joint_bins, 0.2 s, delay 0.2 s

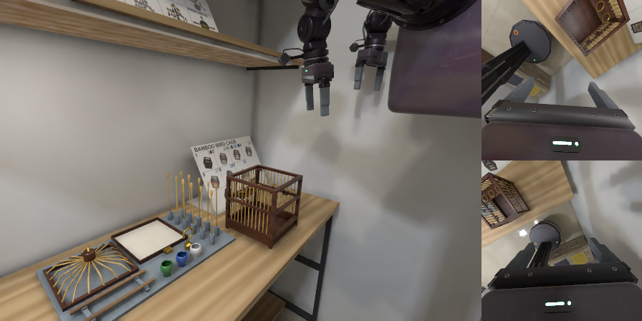R joints -17 139 23 111 -68 42 138, 439 -314 528, 0 0 -100, 0 -100 0, 110. L joints 115 26 -99 117 -70 22 -114, 380 0 453, -3 -19 -98, 88 -47 6, 110. Torso joints 945. Base. Camera -112 544 487, 83 -50 -27, -51 -86 4

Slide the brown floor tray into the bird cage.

128 128 128 128 128 128 128 255 112 133 138 127 123 119 175 255 128 128 128 128
